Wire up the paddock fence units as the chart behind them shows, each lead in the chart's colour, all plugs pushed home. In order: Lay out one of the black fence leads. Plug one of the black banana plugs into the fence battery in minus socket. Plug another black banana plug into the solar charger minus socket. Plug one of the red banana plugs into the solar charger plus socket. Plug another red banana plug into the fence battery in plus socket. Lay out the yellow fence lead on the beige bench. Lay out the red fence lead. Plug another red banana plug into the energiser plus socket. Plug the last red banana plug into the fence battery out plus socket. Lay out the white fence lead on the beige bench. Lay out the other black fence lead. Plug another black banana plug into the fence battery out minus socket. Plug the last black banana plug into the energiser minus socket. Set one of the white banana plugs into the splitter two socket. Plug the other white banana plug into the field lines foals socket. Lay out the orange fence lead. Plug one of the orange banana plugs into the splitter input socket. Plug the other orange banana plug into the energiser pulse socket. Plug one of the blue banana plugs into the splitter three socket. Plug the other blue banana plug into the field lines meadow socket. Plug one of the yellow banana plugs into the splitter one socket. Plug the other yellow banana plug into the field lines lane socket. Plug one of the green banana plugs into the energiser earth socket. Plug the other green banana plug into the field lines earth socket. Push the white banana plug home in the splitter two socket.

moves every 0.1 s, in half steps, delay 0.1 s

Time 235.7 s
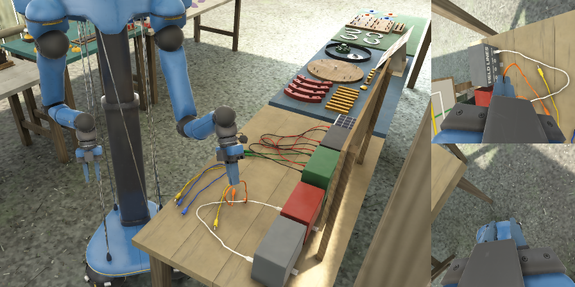C535 R387744528511591461404500473030e327706608 L523706489520583449441552562003e479705573

L500400500482498487500
L500400500482498487500
L500398500482496487500
L496400502480496486500
L488402506478498486500
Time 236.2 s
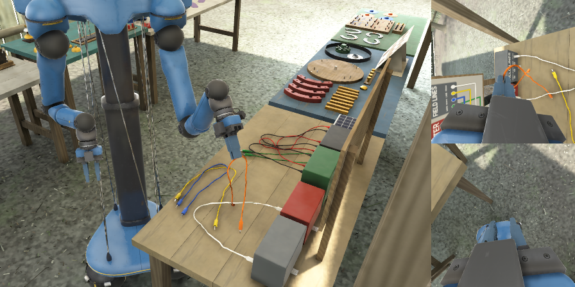C535 R387744528511591461404500473030e327706608 L523676489532569435448570548003e482701566

L471408516477500488500
L454420526477500491500
L438440535481502496500
L431460542484504501500
L440478536490504503500
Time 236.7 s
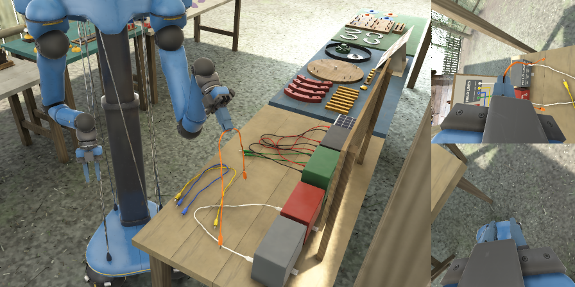C535 R387744528511591461404500473030e327706608 L514656494537553424454582534003e480700563

L459490523495504504500
L480498508
hold
hold
hold
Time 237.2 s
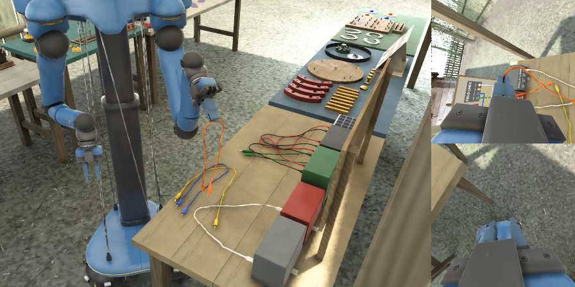C535 R387744528511591461404500473030e327706608 L504653500534549420453583531003e476701564

hold
hold
hold
hold
hold
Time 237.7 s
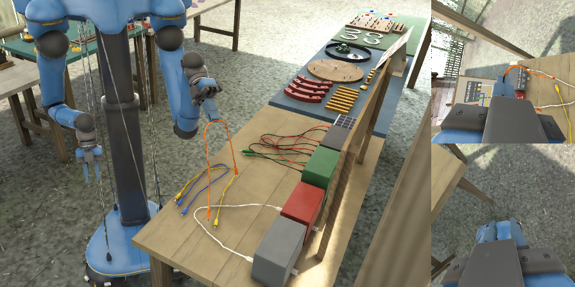C535 R387744528511591461404500473030e327706608 L504653500534549420453583531003e476701564

hold
hold
hold
hold
hold
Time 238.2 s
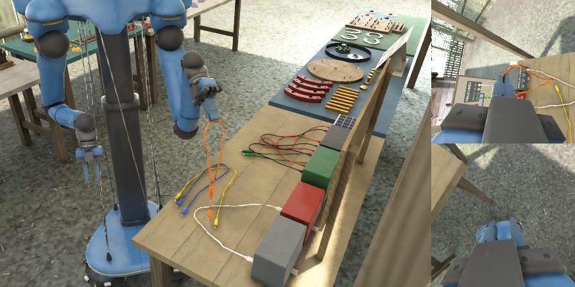C535 R387744528511591461404500473030e327706608 L504653499534550420453583531003e476701564

hold
hold
hold
hold
hold
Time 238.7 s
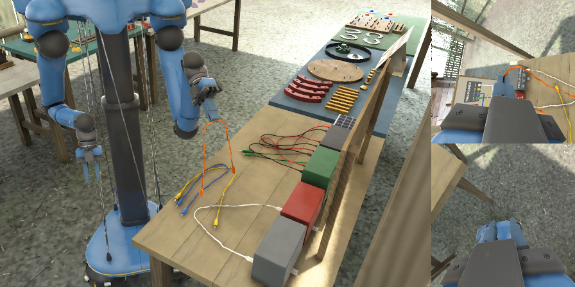C535 R387744528511591461404500473030e327706608 L504653500534550420453583531003e476701564

hold
hold
hold
hold
hold
